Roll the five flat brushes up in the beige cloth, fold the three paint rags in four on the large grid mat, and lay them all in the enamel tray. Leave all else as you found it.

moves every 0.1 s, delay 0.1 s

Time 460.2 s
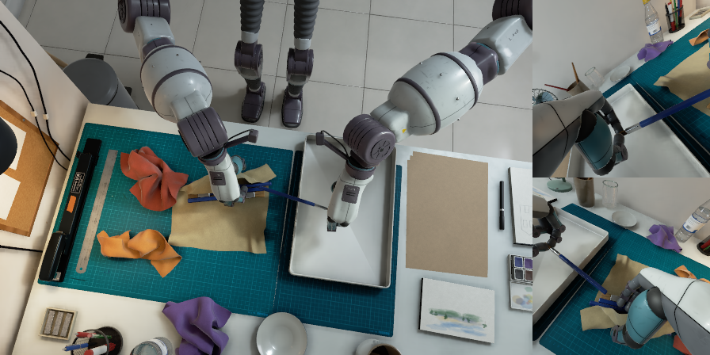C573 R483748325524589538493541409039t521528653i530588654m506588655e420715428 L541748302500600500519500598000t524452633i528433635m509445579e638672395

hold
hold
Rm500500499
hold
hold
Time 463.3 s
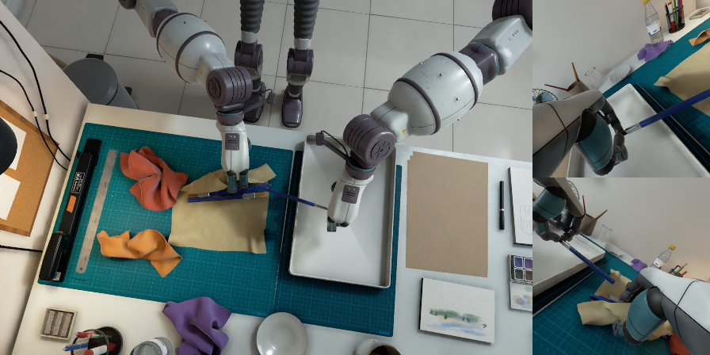C573 R483753328504598483493483402022t522539652i530580654m506582654e412722454 L541748302500600500519500598000t524452633i528433636m509445579e638672395

R500501500502500500500t501506499i500495499m500496499
R500501500
R500501500501500500500
Rt500503500i500498500m500498500
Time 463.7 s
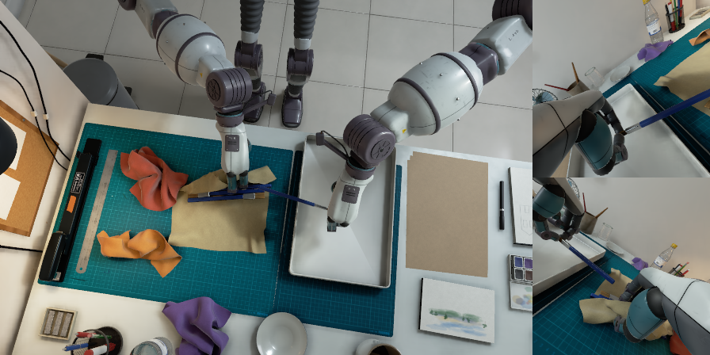C573 R483753328504599485493485401010t523546651i530575653m506578653e413722453 L541748302500600500519500598000t524452633i528433635m509445579e638672395

Ri500498500m500498500
Rt500503499i500498500m500498500
Rt500503499i500497500m500498500
Rm500498500
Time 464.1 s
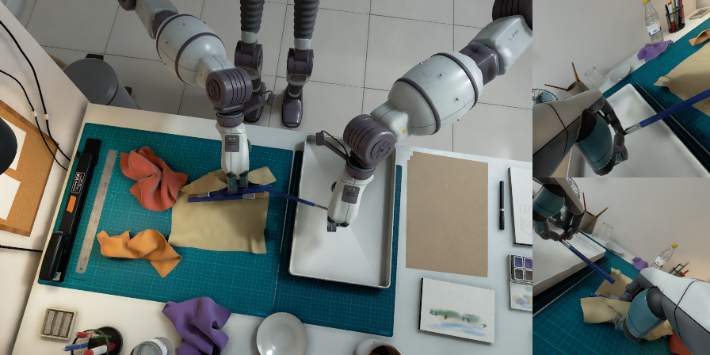C573 R483753328504599486493486401006t523548651i530573653m506576653e413722453 L541748302500600500519500598000t524452633i528433635m509445579e638672395

Rm500498500
Rt499501500i500498500m500498500
Rt499502500
R500498499501500500500
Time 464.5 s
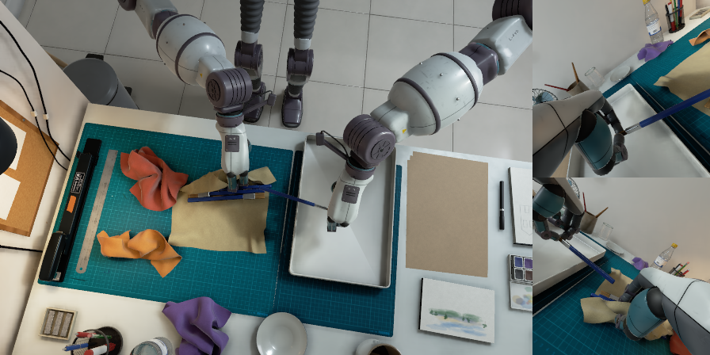C573 R483753328504599485493486401001t522550650i530570653m506573653e413722453 L541748302500600500519500598000t524452633i528433635m509445579e638672395

R499493497503500499500t500502500i500498499m500498500
R499488496505500498500t500502500
R499486495506500497500m500498500
R499485495507500498500t500503500i500497500e499494482
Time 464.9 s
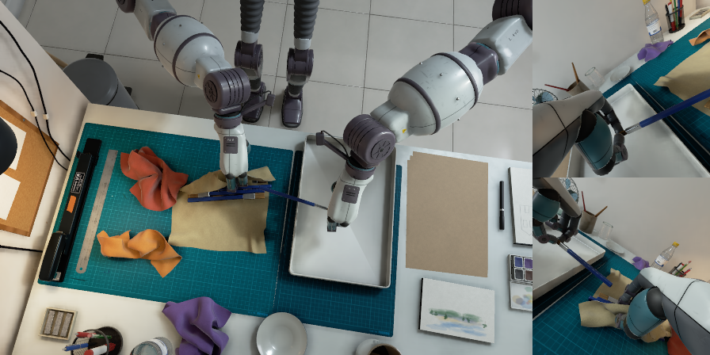C573 R483750327506599490492491401000t522551651i530570653m506572653e413721450 L541748302500600500519500598000t524452633i528433635m509445579e638672395

R499486496507500498500t500503499e499493481
R500487496506500498500t500504499i500496499m500498499
R500493498m500497500
Ri500496499
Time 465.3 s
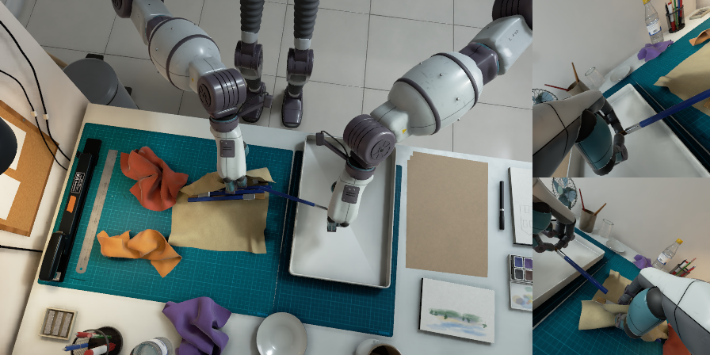C573 R483745326508600498492499400000t522551651i530569653m506571653e413719444 L541748302500600500519500598000t524452633i528433635m509445579e638672395

hold
Rt500505499m500498499
Rt501506498i500495498m500498499
R500500500
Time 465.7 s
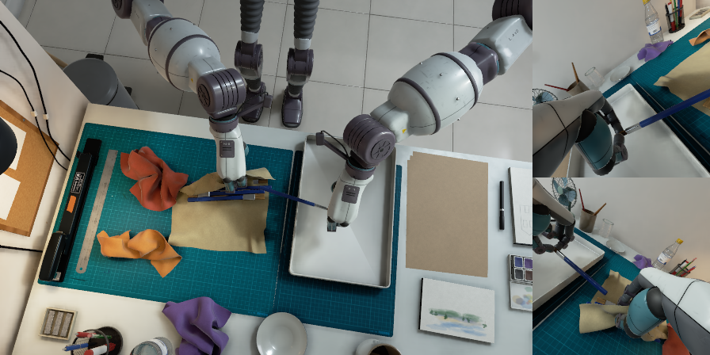C573 R483744326509600499492500400000t522550651i530569654m506570654e413718443 L541748302500600500519500598000t524452633i528433635m509445579e638672395

hold
Lt503494497m500499499
R500500501499500500500 L498500500501499500500
R500501503495500500500 L491499501504496499500
R500503506491499499500 L484498501508493498500
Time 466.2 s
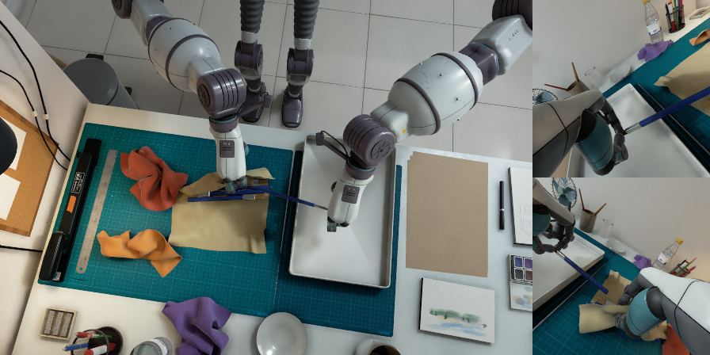C573 R483744326509600499492499400000t522550651i530569653m506570654e413718443 L540748302500600501518499598000t524452633i528433635m509444578e638672395

R500504507488499499500 L480497501509491498500
R499504507488499499500 L480497501510491498500e476504480
R500503507488499499500 L480497501510492498500e475502480
R500504507488499499500 L482497500510492497500
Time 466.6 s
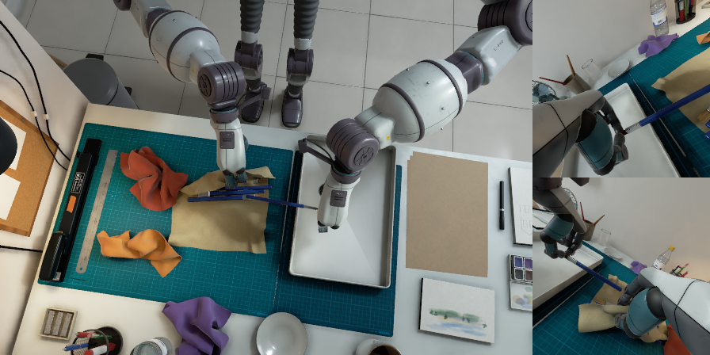C573 R483745328510598484493485401000t522550651i530569653m506570654e410720452 L533747303501599513507487599000t525452633i528433635m509444578e630675389

R500504507488499499500 L481498501509492497500
R499505507488500500500 L481499502509491498500
R499504507488500500500m500498499 L481498502510491498500
R500504507488499499500 L481497502510493498500
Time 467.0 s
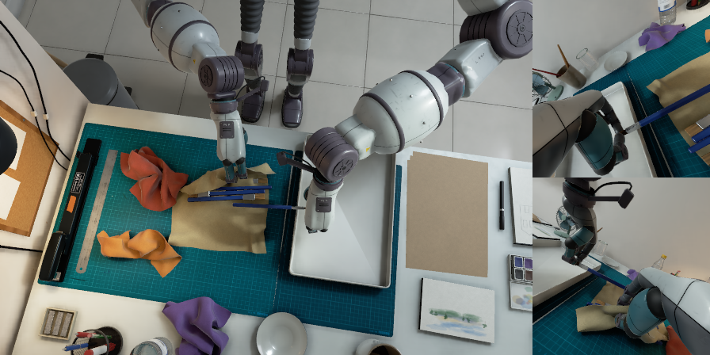C573 R483746329511595470494471405000t522550651i530569653m506570654e409722464 L527746304502597525496475597000t525452633i528433635m509444578e619676382

R500505507489499499500e499502526 L479501506510496498500
R499507508490499499500e501502525 L478503511511498499500
R499507508490499499500 L477504513511499499500
R499506508490498499500 L477504513511499499500
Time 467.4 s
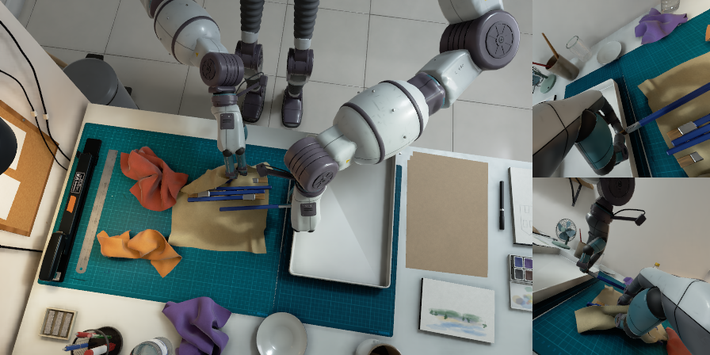C573 R482747332512589456495456410000t522550651i530569653m506570654e410723474 L519746307502592539487462592000t525452633i528433635m509444578e608678376

R499506508490498500500 L477504513511499500500
R498506507490499500500 L477504512511499500500e476503491
R500507508490499499500 L477505513511499500500t501494498i501507496e476503492
R500506507491499499500 L478505512509499500500e477504494
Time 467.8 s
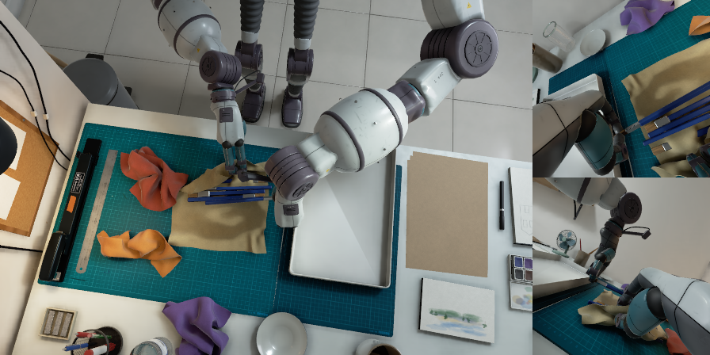C573 R482749334513582444497444417000t522550651i530569653m506570654e414725485 L509747313501585553486448584000t525452633i528433635m509444578e598680373

L482505509505499500500
R500501501498500500500 L487506506
L489508504
R500501500 L490507503
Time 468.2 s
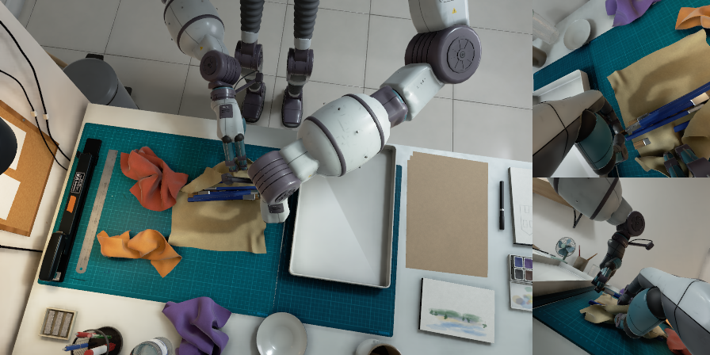C573 R482751336514576436497436423000t522550651i530569653m506570653e419727492 L500749318501579562484439578000t524452633i528433635m509444578e591682372

L494504502
L498501501
hold
hold
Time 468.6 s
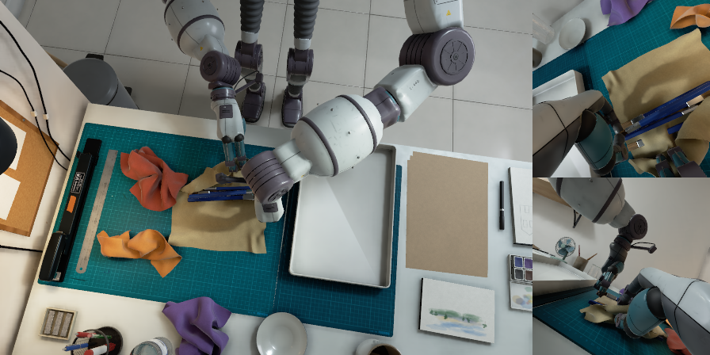C573 R482751336514576436497436423000t522550651i530569653m506570653e420727492 L498751318501579561484439578000t524452633i528433635m509444578e589683372

L500503500500502500500
L499505500500504500500
L498505501500504500500
L498505501500504500500
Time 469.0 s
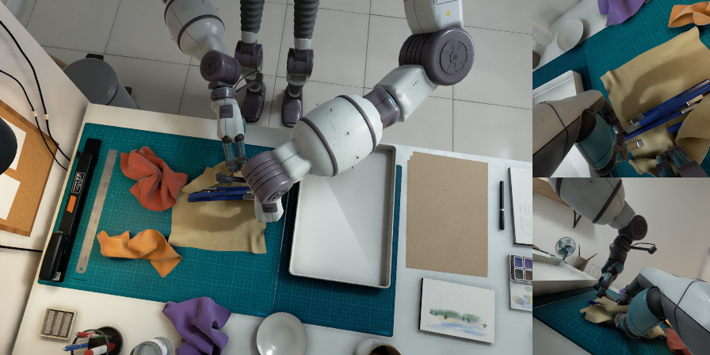C573 R482751336514576436497436423000t522550651i530569653m506570653e420727492 L498752318502579561487439578000t524452633i528433635m509444578e588683372

L499505501
L500504500
L501503500
L500503500
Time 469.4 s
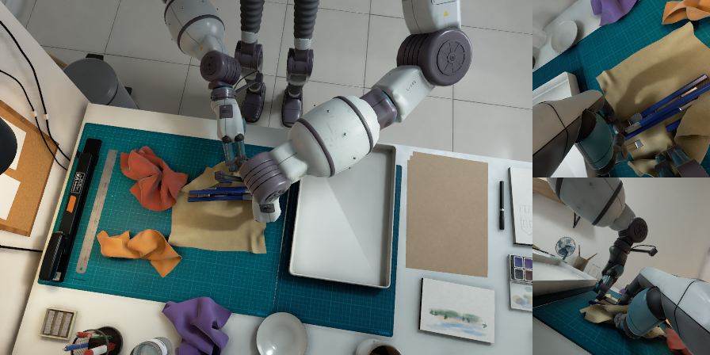C573 R482751336514576436497436423000t522550651i530569653m506570653e420727492 L497754319505579561489439579000t524452633i528433635m509444578e588683372

L500503500
hold
hold
hold
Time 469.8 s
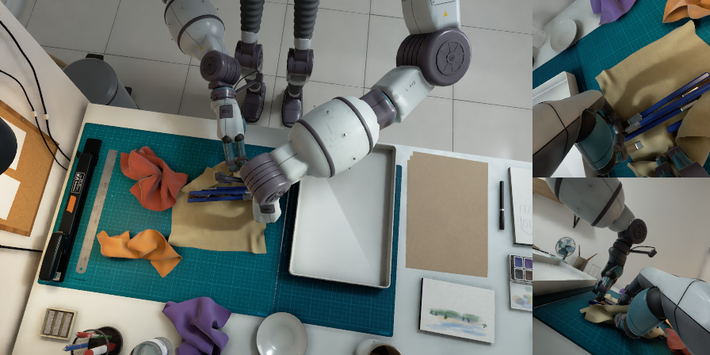C573 R482751336514576436497436423000t522550651i530569653m506570653e420727492 L497755319505579561489439579000t524452633i528433635m509444578e587684372

L500499501t501497499i501503498
Lt500501500i500501500
L500498501i500499500
L500498501t500501500
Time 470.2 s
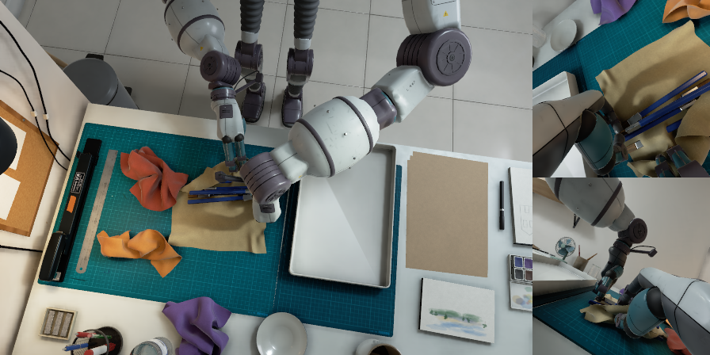C573 R482751336514576436497436423000t522550651i530569653m506570653e420727492 L497755319505579561489439579000t524453633i528433636m509444578e588684372

L502498501i500499500
L505499501t500499500i500501500
L507499500t500503499i499497499
L507499500t501502499i500498499m500500501
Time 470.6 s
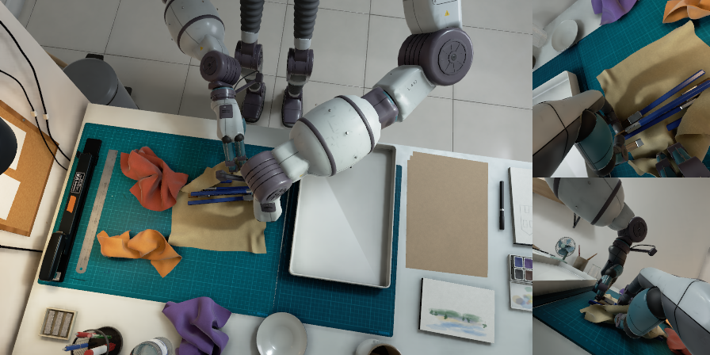C573 R482751336514576436497436423000t522550651i530569653m506570653e420727492 L498754319505579561489439579000t524454633i527431636m509444578e589684372

L506499500t500505500i499494499
L506499500t500502500i500497500m500501506
L507496501495500501500t500504500i500495500m500502509
L507493502490500501500t500502500i500498500m500502509
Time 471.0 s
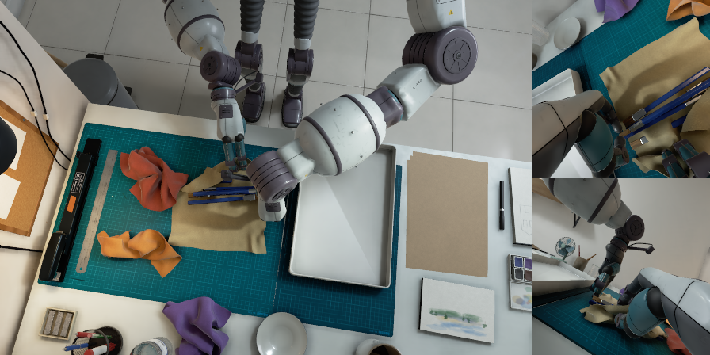C573 R482751336514576436497436423000t522550651i530569653m506570653e420727492 L501754319505579561489439579002t524458633i527427635m509444580e591683373

L507492503488500501500t500504500i499496500m500500507e524497507
L506492503488500502500t500501500i499499500m500500505
L506492502487500502500t500502500i499497500
L505493503487500502500i500499500m500500502
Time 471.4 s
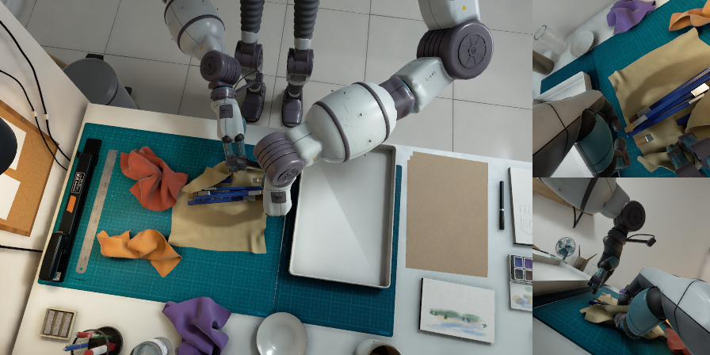C573 R482751336514576436497436423000t522550651i530569653m506570653e420727492 L504751320503588548490452587006t524461633i526423635m509446591e600683376

L501494506489501505500t500502501i500498500
L496495509490502508500
L495495510490503509500t500503500i500498500
L494495511490503510500t500501500
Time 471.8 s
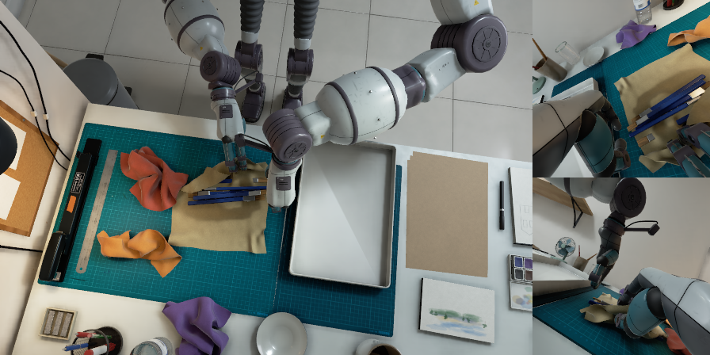C573 R482751336514576436497436423000t522550651i530569653m506570653e420727492 L504749321497594533494467594008t524462633i526421635m509446592e608684381

L493495511490503510500t500502500i499498500
L494497510491503510500
L496498507494502507500i500499500
Lt500501500
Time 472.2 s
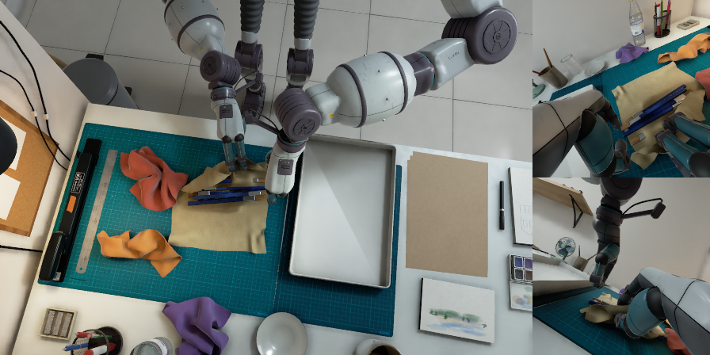C573 R482751336514576436497436423000t522550651i530569653m506570653e420727492 L500747325485597519502481598011t524464633i526419635m509446593e616686388

hold
hold
hold
hold
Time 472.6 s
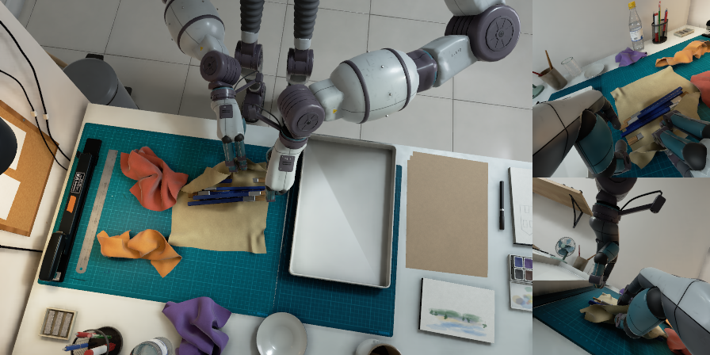C573 R482751336514576436497436423000t522550651i530569653m506570653e420727492 L500746325483597517503483598012t524465633i526419635m509446593e618686389

hold
hold
hold
R499496497501501500500 L506494497500502500500e507492498
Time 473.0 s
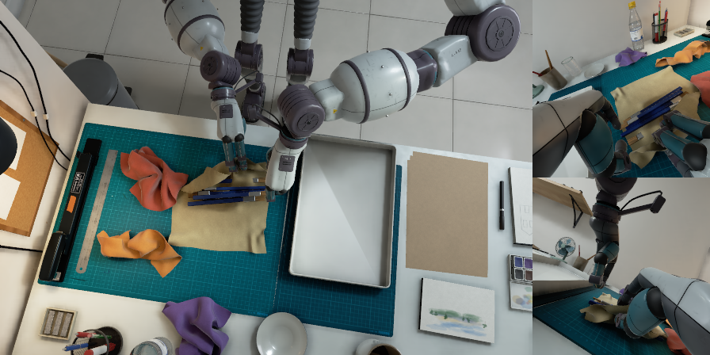C573 R482751336514576436497436423000t522550651i530569653m506570653e420727492 L500746326483597518503483598012t524465633i526419635m509446593e618686389

R499492494502501500500 L513488495499504500500e514486498
R499489492503501501500 L518485493498505500500
R499492493504501501500 L518487494499506500500
R499491493503501500500 L517486493499506500500
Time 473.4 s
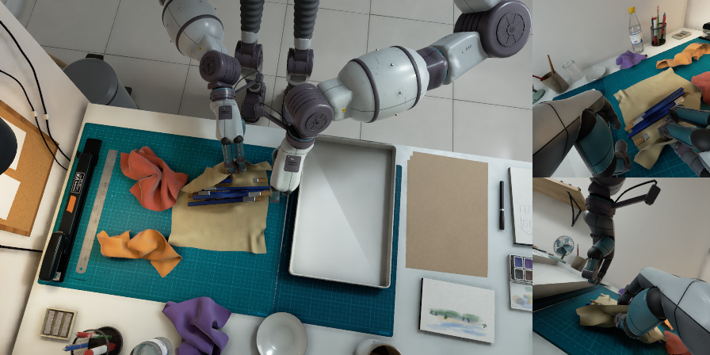C573 R481749334513577438496438422000t522550651i530569653m506570653e417726488 L504743324484597517507484598012t524465633i526419635m509446593e622682389

R498490492503501500500 L517485492498506500500
R498492490504502501500 L516489492499507501500
R499492488505502501500 L515492489499509501500
R500494488505502501500e493497476 L515494487499509501500
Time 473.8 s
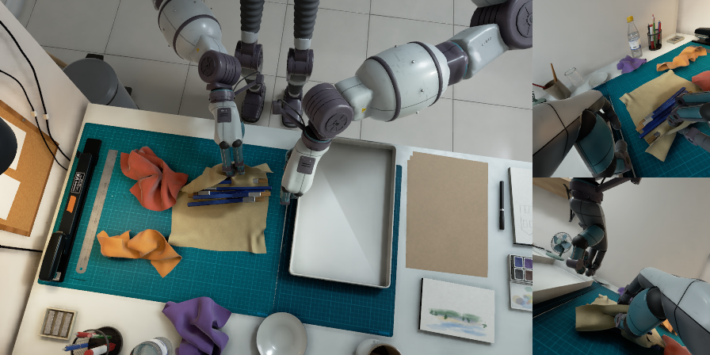C573 R481745332512580441495441419000t522550651i530569653m506570653e414725482 L511738321485598516515486598012t524465633i526419635m509446593e629677390

R498493487505502501500e492497476 L514494487498509501500
R498493487505502501500e495497477 L514494487498510500500
R499493488505501501500e498498479 L514494489499510500500
R499493490504501501500e499498483 L510495490499508501500
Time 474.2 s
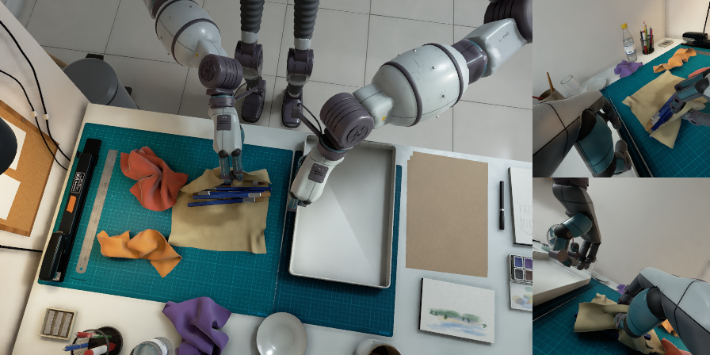C573 R480743326509584447493448415000t522550651i530569653m506570653e412724472 L517735316487598516530489595012t524465633i526419635m509446593e634672390

R499494492 L506499494498506500500
R499493493 L501501496498506500500
R498492492 L501499496498506500500
R498493493 L501500495498506500500
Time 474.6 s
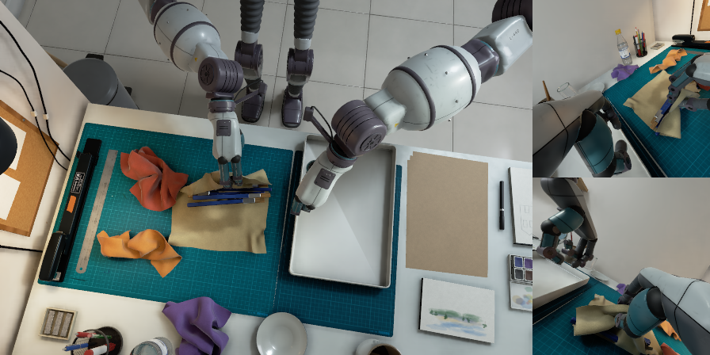C573 R480740322508586450493451413000t522550651i530569653m506570653e412724467 L520734313489598515540491591012t524465633i526419635m509446593e636669390

R499494493501501500500 L502500495498506500500
R500493493 L502500495498507500500
R500493492 L502500495498507500500
R499494493 L502500495498506500500
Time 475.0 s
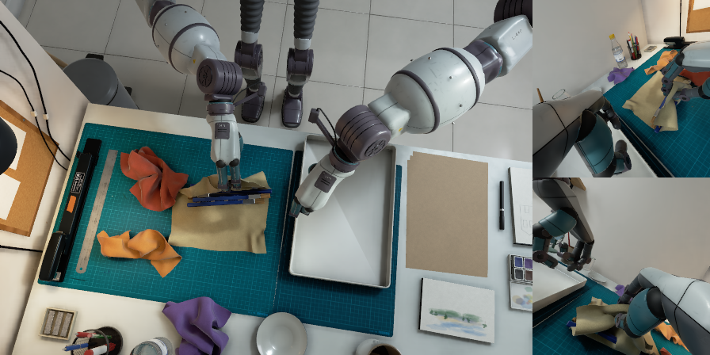C573 R479737320508587451492451413000t522550651i530569653m506570653e412723463 L521734310490599513548494587012t524465633i526419635m509446593e636667389

R498494493501500501500 L502500495498506500500
R498493493 L502500495498506500500
R499493493 L502500495498506500500e501494497
R499494493 L502500496498506499500
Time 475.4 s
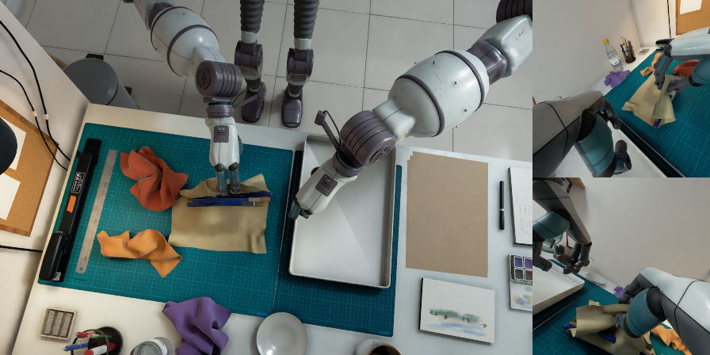C573 R479735316507587451493452413000t522550651i530569653m506570653e412722459 L521734308491599511556496583012t524465633i526419635m509446593e636666389

R499493493500501500500 L502499495498506499500
R499493493 L502500496498506500500
R499493493501501500500 L502500495498506500500
R499493493 L502500495498506500500
